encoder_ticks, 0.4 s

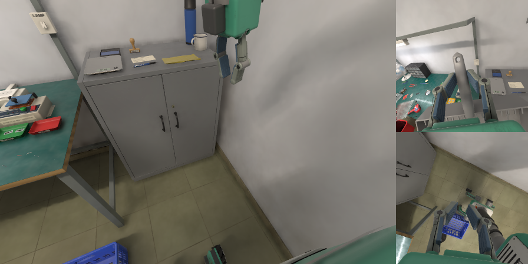R joints 167 12 32 111 -29 -69 -63, 399 -196 1085, 5 -17 -98, -97 -26 0, 22. L joints 129 21 117 65 37 98 43, 595 284 1511, 91 36 -22, 37 -93 0, 23. Torso joints 219. Base. Camera 119 -26 1227, 68 -24 -70, -33 -94 0
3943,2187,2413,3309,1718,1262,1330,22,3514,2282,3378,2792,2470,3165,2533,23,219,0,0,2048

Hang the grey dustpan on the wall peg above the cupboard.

3942,2186,2413,3308,1718,1261,1330,22,3515,2280,3378,2789,2470,3165,2532,0,219,97,3,2010
